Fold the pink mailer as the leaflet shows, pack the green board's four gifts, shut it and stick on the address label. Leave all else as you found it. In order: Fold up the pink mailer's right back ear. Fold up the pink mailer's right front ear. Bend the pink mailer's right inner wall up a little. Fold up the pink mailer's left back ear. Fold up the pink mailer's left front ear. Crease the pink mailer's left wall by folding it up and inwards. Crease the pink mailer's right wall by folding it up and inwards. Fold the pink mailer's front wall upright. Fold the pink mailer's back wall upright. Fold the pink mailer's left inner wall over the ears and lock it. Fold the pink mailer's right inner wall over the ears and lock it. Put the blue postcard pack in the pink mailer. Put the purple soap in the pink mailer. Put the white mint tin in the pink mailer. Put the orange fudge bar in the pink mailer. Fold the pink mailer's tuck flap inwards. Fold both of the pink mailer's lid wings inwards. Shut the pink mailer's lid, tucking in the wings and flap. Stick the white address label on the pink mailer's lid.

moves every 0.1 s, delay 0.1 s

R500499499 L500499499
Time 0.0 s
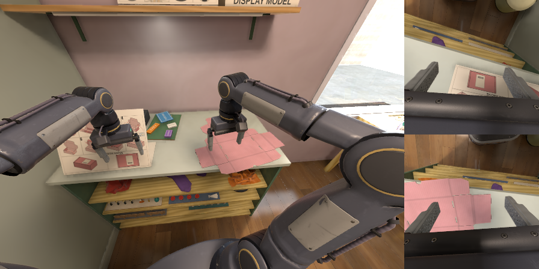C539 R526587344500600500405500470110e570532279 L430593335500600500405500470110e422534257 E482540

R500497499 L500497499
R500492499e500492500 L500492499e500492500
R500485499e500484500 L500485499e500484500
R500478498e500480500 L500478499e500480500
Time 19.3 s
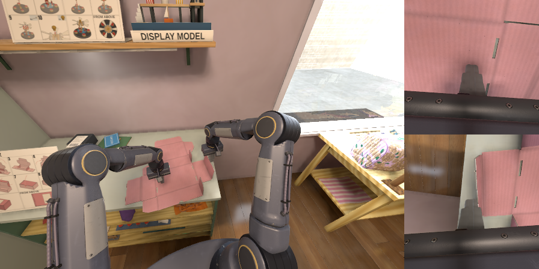C539 R515651377500600500405500468000e554551323 L447669354500600500405500468000e432558298 E482540

R467511488
R474516490
R499520499
R524522508
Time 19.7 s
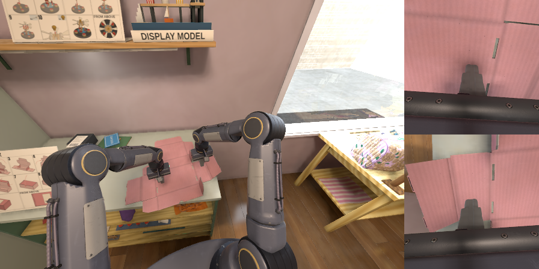C539 R503657373500600500406500467000e547552326 L447669354500600500405500468000e432558298 E482540

R531526511
R526529508
R513521504
R501509500
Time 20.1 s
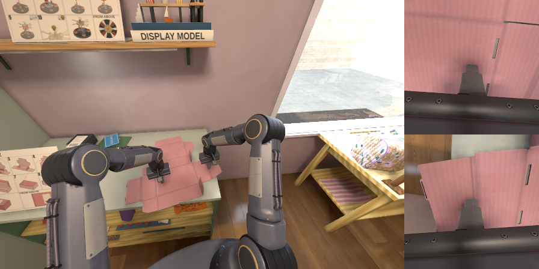C539 R514668377499600500405499467000e550558330 L447669354500600500405500468000e432558298 E482540

R497501499
R496495498
R493482497
R490470496
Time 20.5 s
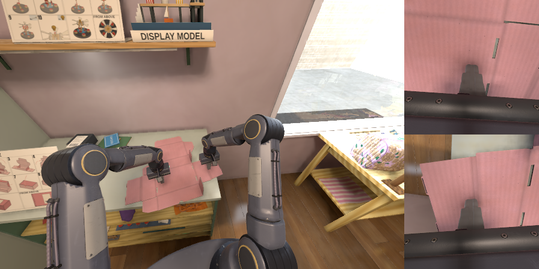C539 R514668376500600500405500467000e550558330 L447669354500600500405500468000e432558298 E482540

R485468495
R481471493
R487483495
R496495498
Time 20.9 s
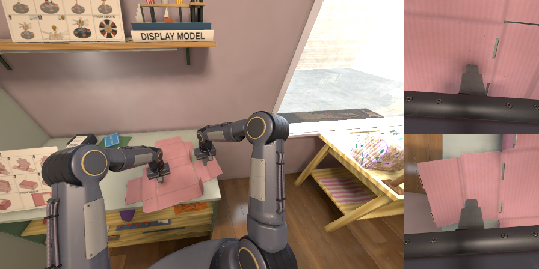C539 R507655374500600500405500467000e549552325 L447669354500600500405500468000e432558298 E482540

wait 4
R500500500
hold
hold
hold
R488493495
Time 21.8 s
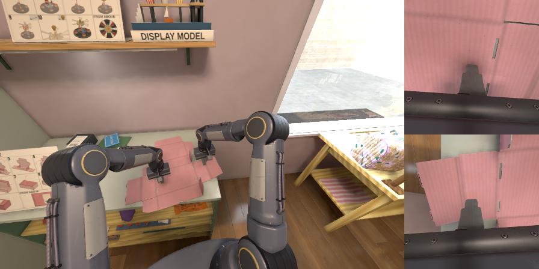C539 R507655374500600500405500467000e548552325 L447669354500600500405500468000e432558298 E482540

R479488492
R494494497
R516503505e511503502
R527507509
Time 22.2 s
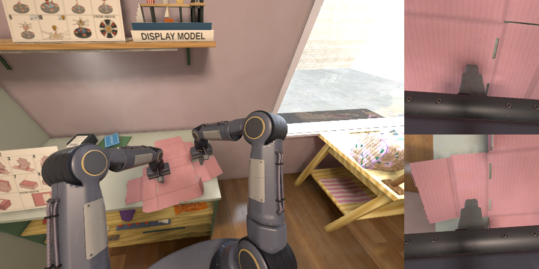C539 R504652373500600500405500467000e547551324 L447669354500600500405500468000e432558298 E482540

R528507510 L500508499
R537505512 L500501499
R542502517 L498493499
R523493528 L491490503
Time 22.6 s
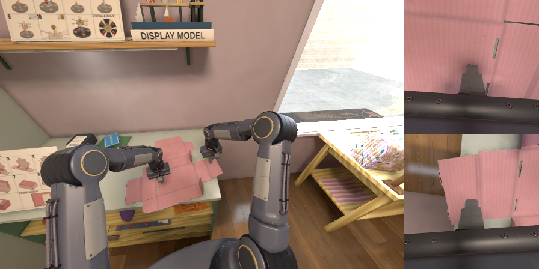C539 R516655377500600500405500467000e554552324 L447669353500600500405500468000e432558297 E482540

R496485539 L483491507
R482484545 L478495509
R480485543 L479496509
R477485535 L478496508
